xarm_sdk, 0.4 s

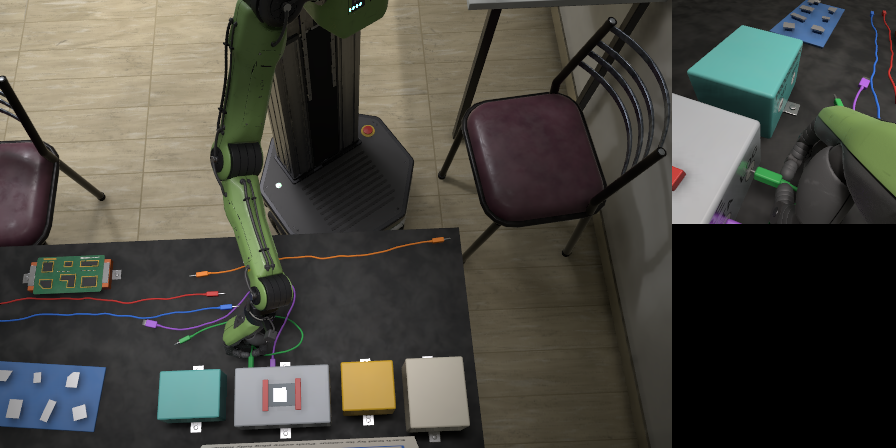R 483 -546 26, 43 -4 -90, -52 -83 -21, 0, tips 17 35 107, 19 54 109, 7 43 66, -10 41 58. Base. Camera 824 -518 1471, -32 20 -93, 56 83 -2
arm.set_servo_cartesian([483.3, -546.3, 26.2, -166.7, -22.4, -37.1])
arm.set_gripper_position(0)
arm.move_thumb(16.5, 35.4, 106.9)
arm.move_index(19.0, 54.2, 108.7)
arm.move_middle(6.5, 43.3, 65.6)
arm.move_ring(-9.9, 41.2, 58.4)
base.move(0.0, 0.0, 0.0)

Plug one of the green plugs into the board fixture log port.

arm.set_servo_cartesian([489.0, -549.4, 26.8, -166.7, -22.5, -37.0])
arm.set_gripper_position(3)
arm.move_thumb(20.6, 56.5, 92.9)
arm.move_index(23.7, 34.1, 93.9)
arm.move_middle(6.5, 43.8, 63.6)
arm.move_ring(-10.0, 42.6, 55.6)
